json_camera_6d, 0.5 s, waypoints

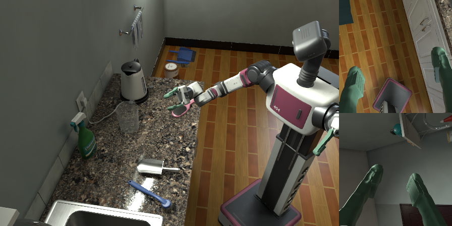R 1 -48 1323, -57 31 -76, 30 94 15, 38. L 532 142 984, -30 92 24, -95 -30 -4, 100. Camera 1243, -1 -72 -69
{"right": {"position": [0.001, -0.048, 1.323], "rotation": [-0.766, 0.146, 0.626, 0.305, 0.940, 0.153], "gripper": 0.038}, "left": {"position": [0.532, 0.142, 0.984], "rotation": [-0.040, 0.239, -0.970, -0.952, -0.305, -0.035], "gripper": 0.100}}

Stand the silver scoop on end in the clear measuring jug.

{"right": {"position": [-0.045, 0.033, 1.358], "rotation": [-0.669, -0.381, 0.638, 0.112, 0.797, 0.593], "gripper": 0.038}, "left": {"position": [0.532, 0.143, 0.984], "rotation": [-0.039, 0.239, -0.970, -0.952, -0.305, -0.036], "gripper": 0.100}}
